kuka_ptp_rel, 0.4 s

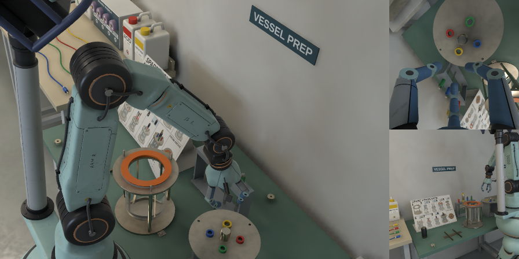R joints 10 -2 133 1 30 -134, 374 -69 1071, 25 -5 -97, -52 83 -18, 51, tips 0 -36 147, 28 16 147, -28 16 147. Torso joints 314. Base. Camera -243 -689 2036, 47 61 -65, 83 -55 8

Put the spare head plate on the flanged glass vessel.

PTP_REL {A1 7.55, A2 9.15, A3 -6.20, A4 0.73, A5 8.59, A6 -7.07}
GRIP(47.0)
SET_thumb({thumb_x 0.0, thumb_y 3.1, thumb_z -0.4})
SET_index({index_x 3.6, index_y 1.9, index_z 0.7})
SET_middle({middle_x -3.4, middle_y 2.0, middle_z 0.7})
